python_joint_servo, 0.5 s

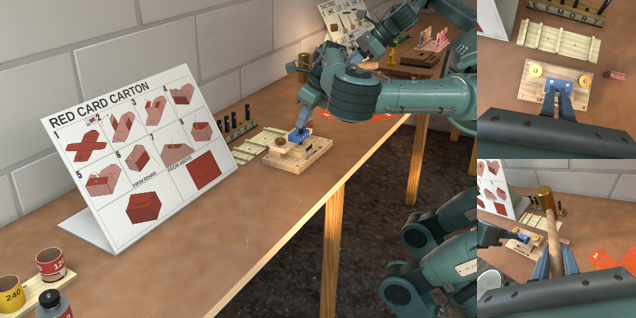R joints 114 38 -96 132 63 -68 -103, 432 -33 200, 66 34 -67, 46 -89 0, 23. L joints 103 49 -97 117 79 -78 63, 474 174 104, 37 -4 -93, -12 -99 0, 8. Torso joints 264. Base. Camera 38 1268 613, 45 -76 -47, -87 -49 -4
right.servo_j([1.988, 0.660, -1.669, 2.300, 1.108, -1.183, -1.804])
right.gripper.move(0.023)
left.servo_j([1.791, 0.861, -1.700, 2.047, 1.376, -1.359, 1.093])
left.gripper.move(0.008)
torso.move(0.264)
base.move(0.000, 0.000, 0.000)

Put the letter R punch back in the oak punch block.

right.servo_j([1.987, 0.666, -1.668, 2.313, 1.080, -1.182, -1.789])
right.gripper.move(0.000)
left.servo_j([1.870, 0.782, -1.609, 1.888, 1.504, -1.461, 0.993])
left.gripper.move(0.007)
